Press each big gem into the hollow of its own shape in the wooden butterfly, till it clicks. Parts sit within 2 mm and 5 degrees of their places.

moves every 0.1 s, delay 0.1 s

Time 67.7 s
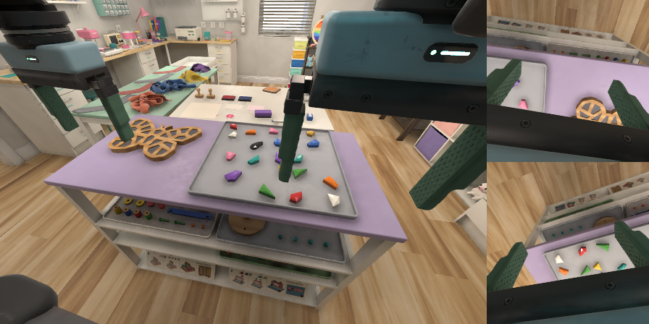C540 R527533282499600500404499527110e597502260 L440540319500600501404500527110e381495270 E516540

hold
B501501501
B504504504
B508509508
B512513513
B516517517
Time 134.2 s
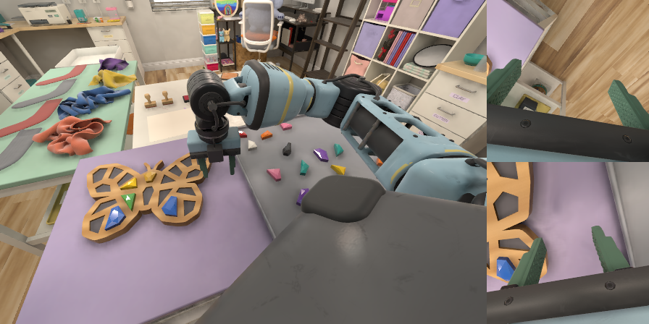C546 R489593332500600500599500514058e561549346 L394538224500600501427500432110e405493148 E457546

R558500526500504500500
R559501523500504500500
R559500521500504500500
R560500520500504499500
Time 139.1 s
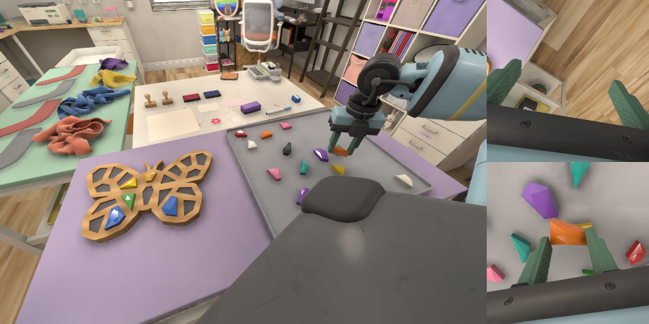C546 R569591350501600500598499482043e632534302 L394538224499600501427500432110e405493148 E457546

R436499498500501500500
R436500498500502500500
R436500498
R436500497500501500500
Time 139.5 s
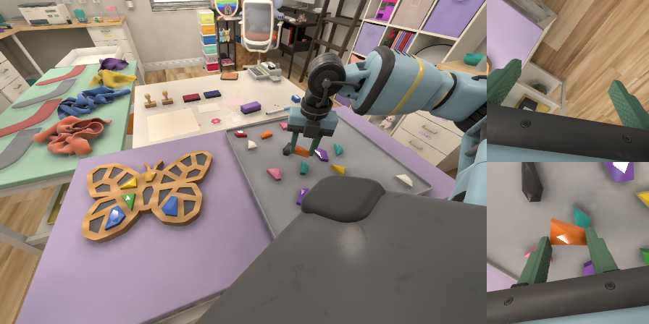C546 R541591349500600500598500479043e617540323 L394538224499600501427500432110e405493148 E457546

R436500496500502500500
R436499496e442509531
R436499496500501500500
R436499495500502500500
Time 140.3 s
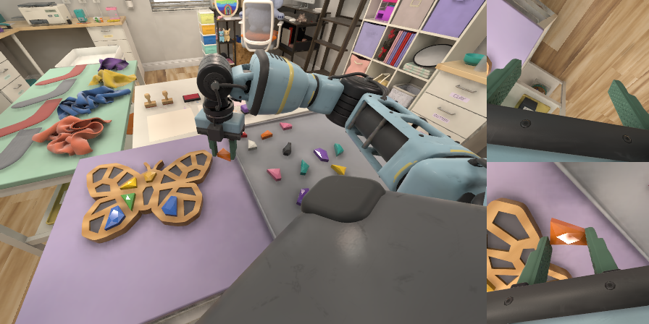C546 R484591345501600500597499475043e564549346 L394538224499600501427500432110e405493148 E457546

R437501493
R443505493501501501500
R451508494501501501500
R465509497
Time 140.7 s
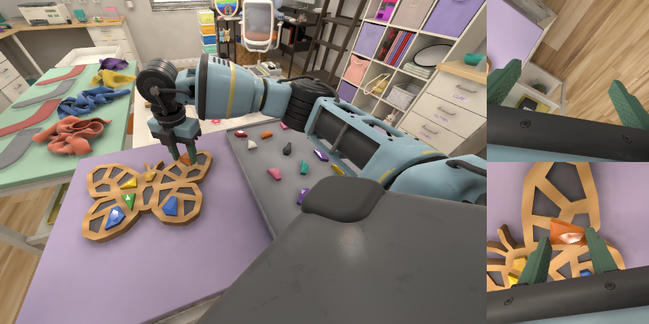C546 R458593341501600500596499472043e537549343 L394538224499600501427500432110e405493148 E457546

R479510498
R490509500
R497506501
R500503501500501500500
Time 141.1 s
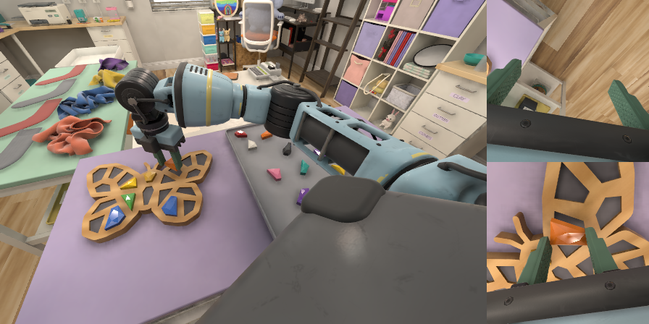C546 R450596340500600500596500472043e527550339 L394538224500600501427500432110e405493148 E457546

hold
R501500500500500500500
hold
R500501500
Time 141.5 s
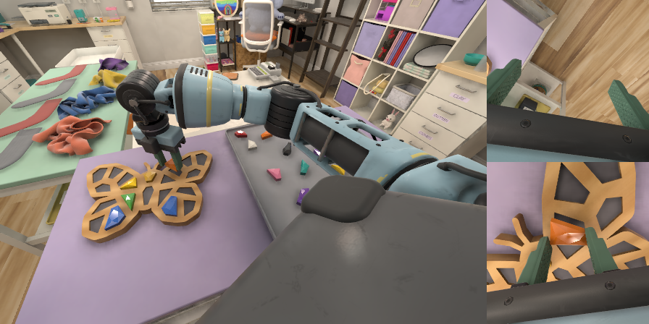C546 R450597340500600500596500472043e527551339 L394538224500600501427500432110e405493148 E457546

R500506500
R501511499500499501500
R501511500
R499508501
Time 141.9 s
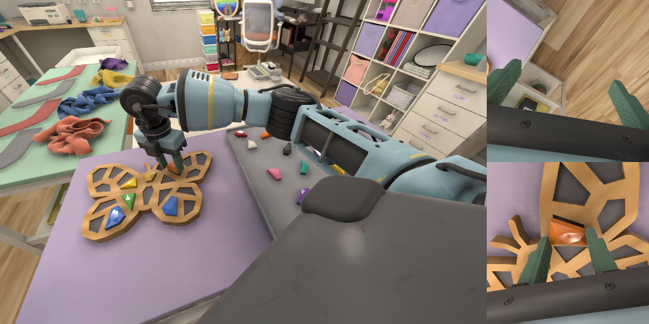C546 R450600340499600500596501472043e527552339 L394538224500600501427500432110e405493148 E457546

R499504499
R500502497
R502502499
R503502500
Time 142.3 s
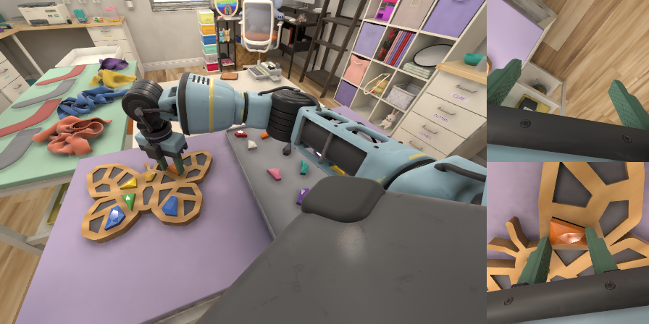C546 R450601340499600501596501472043e528553339 L394538224500600501427500432110e405493148 E457546

R502502501
R500502502
R499502502
R498501500
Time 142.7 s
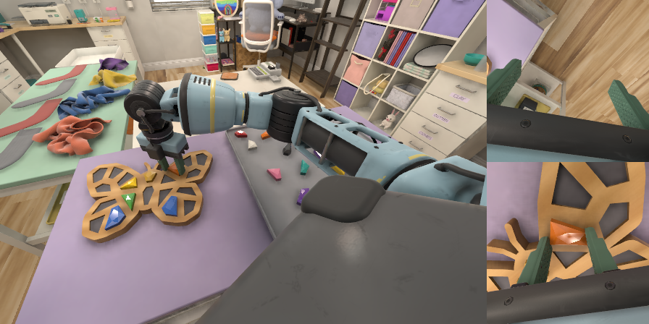C546 R451602340499600500596501472043e528554339 L394538224500600501427500432110e405493148 E457546

R498503499
R500505499
R500507499
R500510500
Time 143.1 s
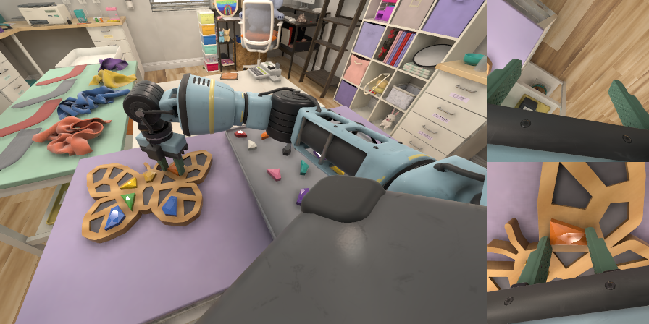C546 R450602340499600500596501472043e528554339 L394538224499600501427500432110e405493148 E457546

R500512500
R500513500
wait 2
R500508500
R500504500
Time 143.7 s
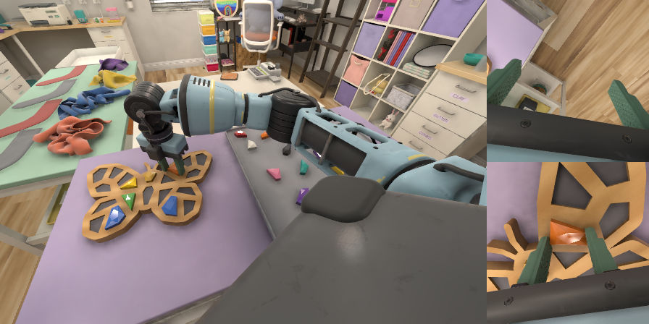C546 R450603341499600500596501472043e528554340 L394538224499600501427500432110e405493148 E457546

R500501500
R500499500
hold
hold
R500499500500500500510
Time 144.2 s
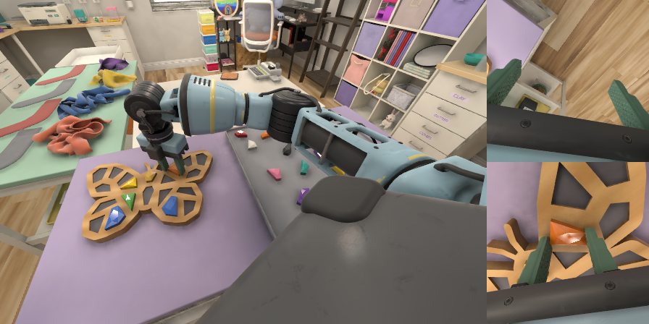C546 R451602340499600500596501472043e528554339 L394538224500600501427500432110e405493148 E457546

R500499500500500500505
R500499500
hold
R500498500
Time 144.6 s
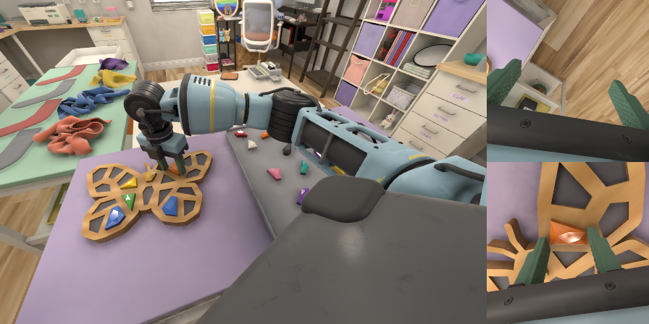C546 R451602340499600500596501472048e528554339 L394538224500600501427500432110e405493148 E457546

R500493500e499493501
R500487500
R500483500
R504483502500498499500
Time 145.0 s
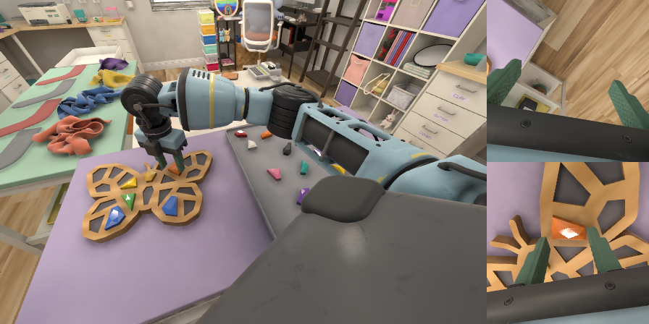C546 R451598340499600500596501472048e528551340 L394538224500600501427500432110e405493148 E457546

R510486506500495499500
R520491514500490500500
R532496522500484500500
R542499528500479500500
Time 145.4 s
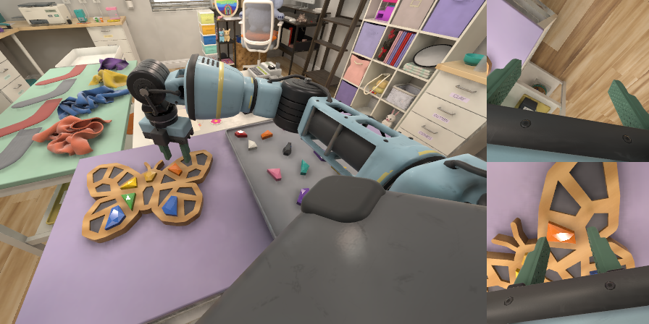C546 R457593345499600500599501483048e532548341 L394538224500600501427500432110e405493148 E457546

R548501532500476500500
R550501533500475500500
R551500534500474500500
R550500534500474499500
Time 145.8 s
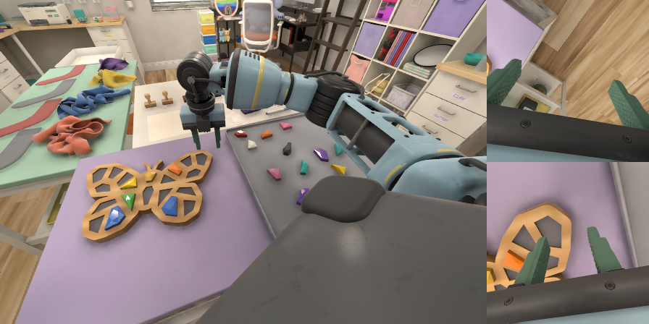C546 R478593359499600500598501520048e551548346 L394538224500600501427500432110e405493148 E457546

R550500534500474499500
R551500534500474500500
R551500534500474500500e538494495
R550500534500474500500e533494494
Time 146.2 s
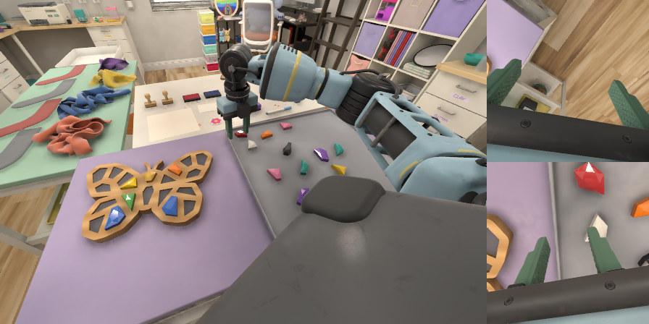C546 R500593374499600500583501556048e570547345 L394538224500600501427500432110e405493148 E457546

R550500535501474500500e528496494
R551501535501474500500e525496494
R551501534500474499500
R547502532500475500500
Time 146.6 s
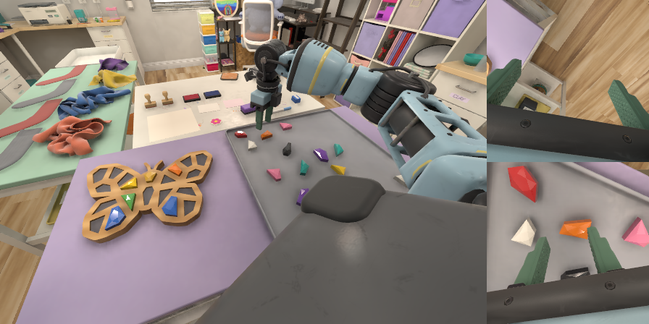C546 R523593389500600500555500583048e583546343 L394538224500600501427500432110e405493148 E457546

R542504529501477500500
R533507523501482500500
R522508515501489500500
R512507508500494500500
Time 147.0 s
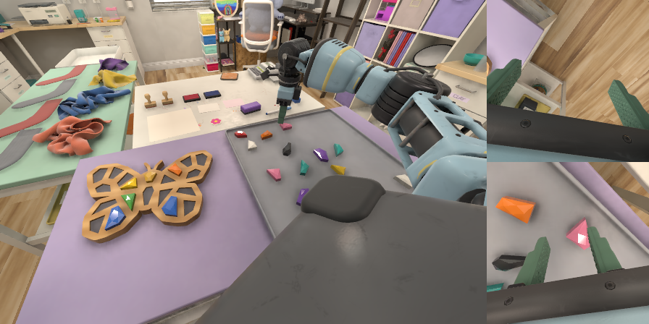C546 R539596401500600500528500596048e588545341 L394538224500600501427500432110e405493148 E457546

R504505503500497499500
R500503501
hold
hold
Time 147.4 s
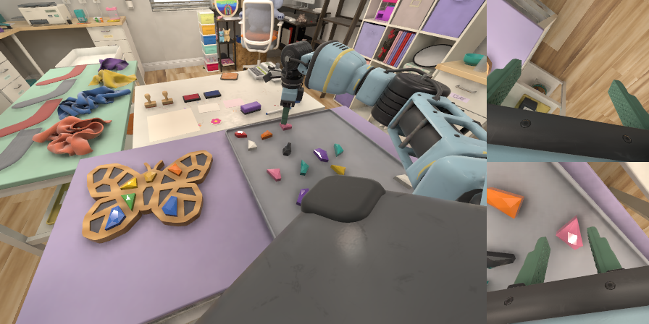C546 R541597402500600500524500597048e588546341 L394538224500600501427500432110e405493148 E457546

R500504499
R500508499
R500512499500499500500
R500514499
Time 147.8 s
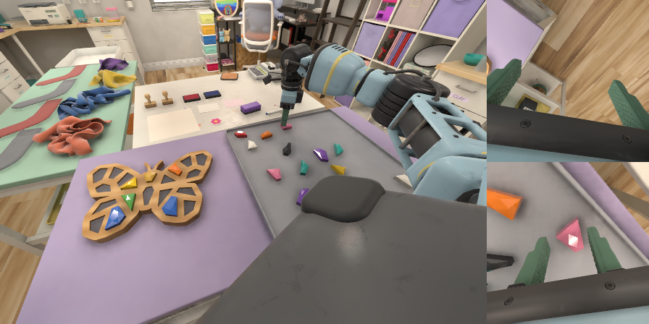C546 R541600402500600500524500597048e588546341 L394538224500600501427500432110e405493148 E457546

R500512500
R500509500
R499506500
R499503500500500501477
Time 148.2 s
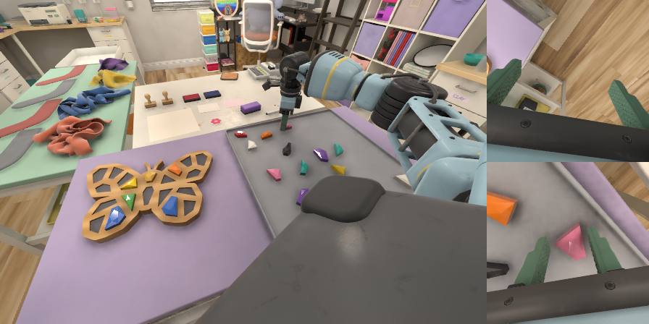C546 R541605402501600500523500597048e588548341 L394538224500600501427500432110e405493148 E457546

hold
hold
hold
R501499500
R501493500
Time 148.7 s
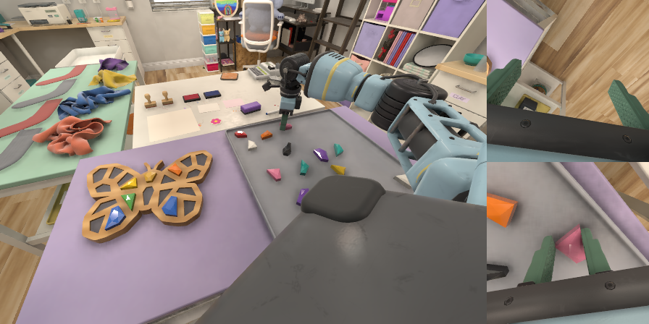C546 R541605402500600500523500597033e589548340 L394538224500600501427500432110e405493148 E457546

R500486500
R497478498500501500500
R493473496500502499500
R483476490500506499500
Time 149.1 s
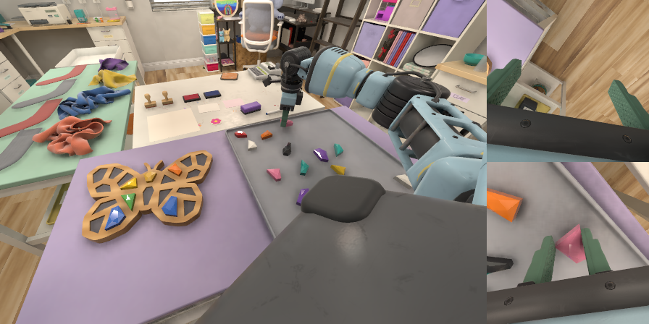C546 R541599401499600500524500597033e589547340 L394538224500600501427500432110e405493148 E457546

R470482483500510500500
R457491477500514500500e486497505
R448497471500518500500e479500507
R443500468499520500500e472503508
